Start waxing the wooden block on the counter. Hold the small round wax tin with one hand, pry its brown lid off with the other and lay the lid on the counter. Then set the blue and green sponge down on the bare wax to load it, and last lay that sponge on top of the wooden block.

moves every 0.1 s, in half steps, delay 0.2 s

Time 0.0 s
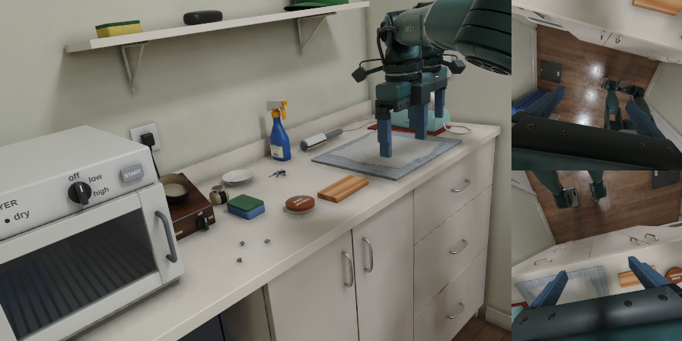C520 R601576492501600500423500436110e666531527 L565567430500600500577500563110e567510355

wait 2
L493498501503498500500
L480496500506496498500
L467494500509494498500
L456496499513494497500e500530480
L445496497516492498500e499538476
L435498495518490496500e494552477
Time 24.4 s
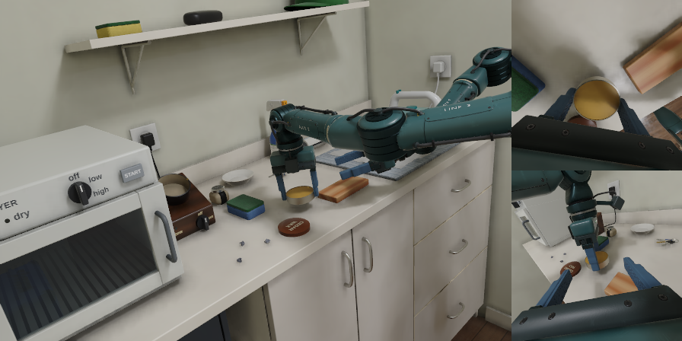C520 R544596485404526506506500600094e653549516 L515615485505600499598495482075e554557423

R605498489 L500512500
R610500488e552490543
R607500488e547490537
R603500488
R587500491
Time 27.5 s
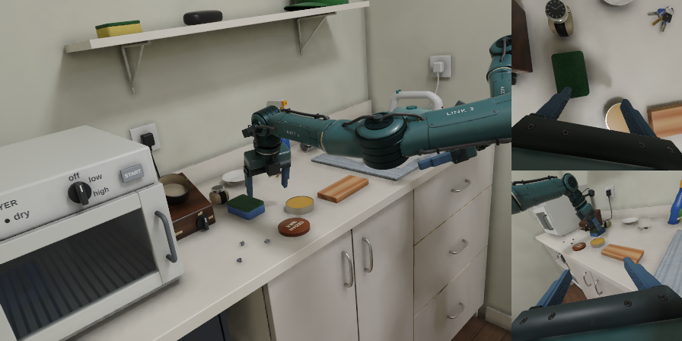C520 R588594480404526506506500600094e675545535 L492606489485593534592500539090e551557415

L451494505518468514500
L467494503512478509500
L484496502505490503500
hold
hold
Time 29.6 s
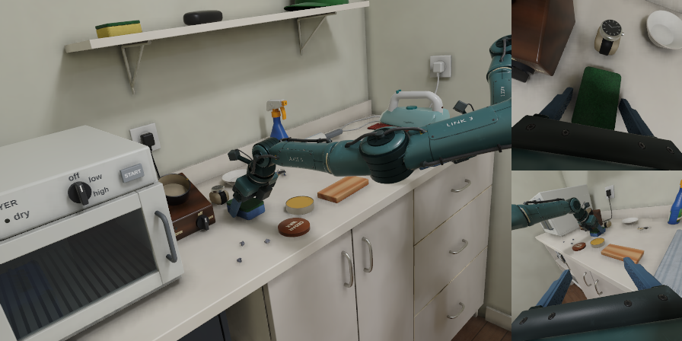C520 R588594480404526506506500600094e675545535 L478618491461582542574500568081e553564416

hold
hold
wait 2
L500490500
L502478499500496500500
L512462499500488500500e488482471
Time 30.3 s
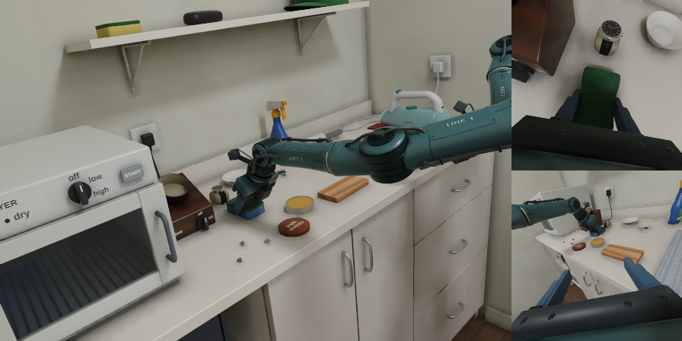C520 R588594480404526506506500600094e675545535 L478618491461582542574500568056e553564416

L526456495500476500500
L547460492500462500500
L565472490500450500500
L577486488499444498500
L579494487499444498500
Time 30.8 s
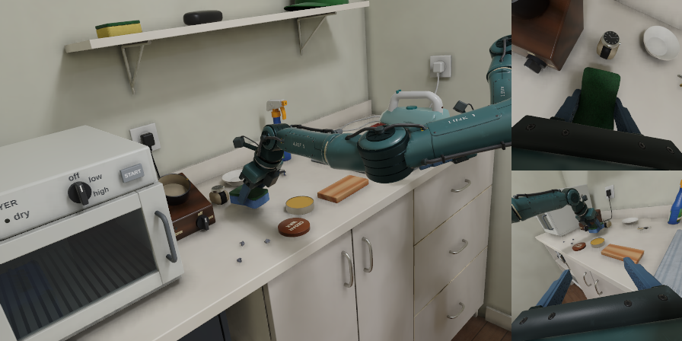C520 R588594480404526506506500600094e675545535 L483609490455582535562500579056e550561408

L577498485500444500500
L576498487500448500500
L558498490500460500500
L539498495499474498500
L519500498499486498500
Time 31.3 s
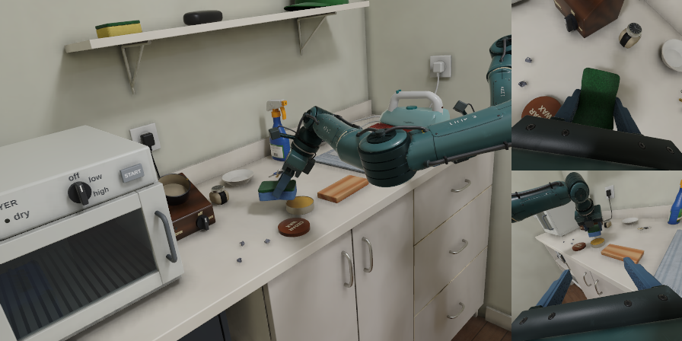C520 R588594480404526506506500600094e675545535 L503606486443582510517500598056e550562407

L507500499
hold
L500500500
L501502502
L511506501
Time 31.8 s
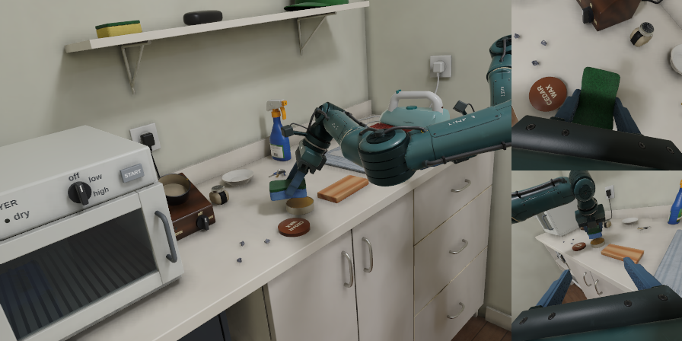C520 R588594480404526506506500600094e675545535 L508606485442582503505500600056e551563409

L522514498
L528524496
L529530498
L520528500e502506499
L510524500
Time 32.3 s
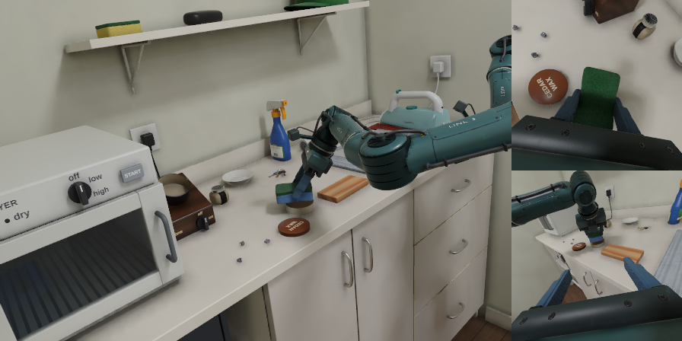C520 R588594480404526506506500600094e675545535 L513610485443582503505500600056e551564409

L502516499
hold
L500508500
hold
hold
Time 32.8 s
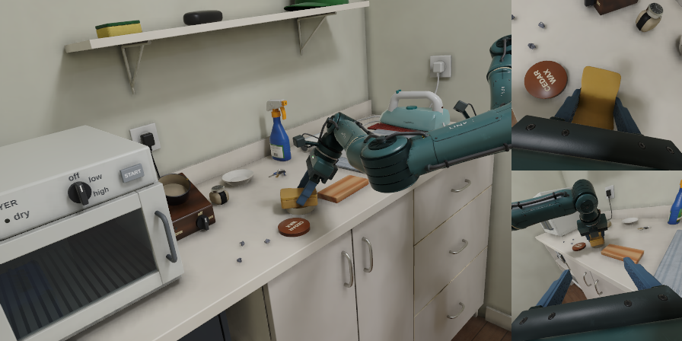C520 R588594480404526506506500600094e675545535 L515613485442582503505500600056e551566408

hold
L500500500500500500500
hold
hold
hold
L500500500
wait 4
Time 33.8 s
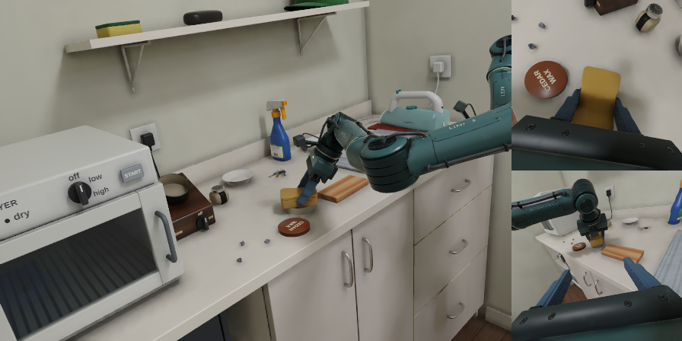C520 R588594480404526506506500600094e675545535 L515613485442582503505500600056e551566408

L500502500500500500514
hold
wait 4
L498500501500500500484
hold
hold
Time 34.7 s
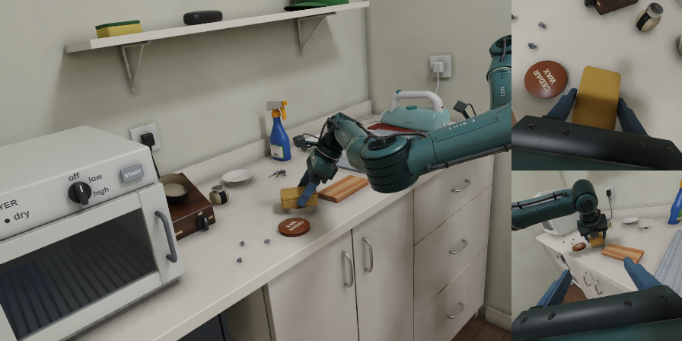C520 R588594480404526506506500600094e675545535 L515613485442582503505500600070e551566408

hold
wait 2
L502498499
L503492500499498498500
L511482504499488498500
L524470514500476500500
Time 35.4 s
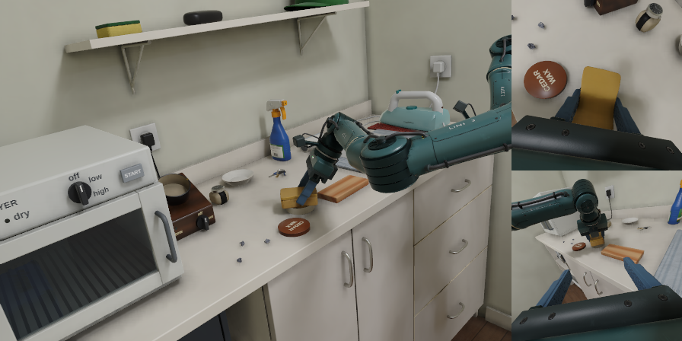C520 R588594480404526506506500600094e675545535 L515613485442582503505500600055e551566408

L541470524500464500500
L557480534500454500500
L567492537500448500500
L572498540500446500500
L572498540498448501500
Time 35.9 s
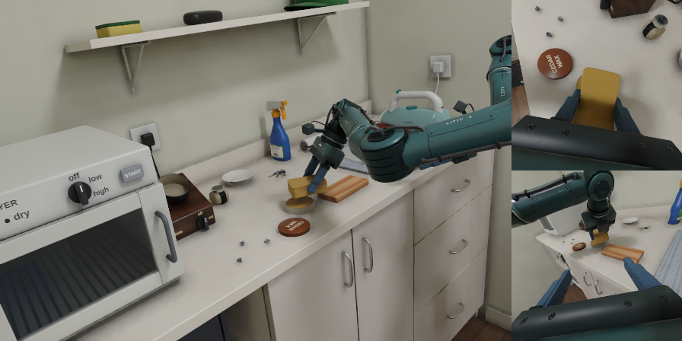C520 R588594480404526506506500600094e675545535 L522607490444582489481500598055e555565420

L569500540498450501500
L559500533500456500500e552486573
L543500522500470500500e537482550
L525498513500482500500
hold
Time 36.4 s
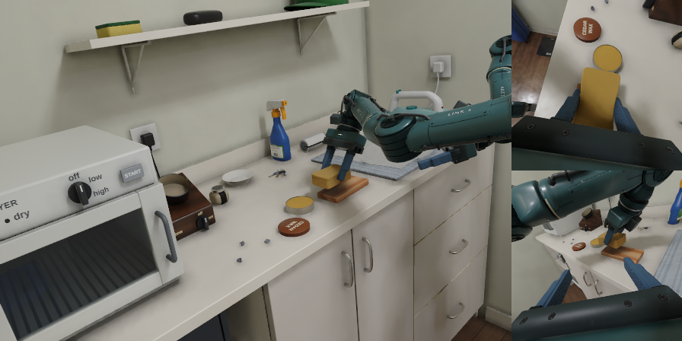C520 R588594480404526506506500600094e675545535 L540607500454582465439500579055e568565444

hold
hold
L506510505
L516520510
L521532514
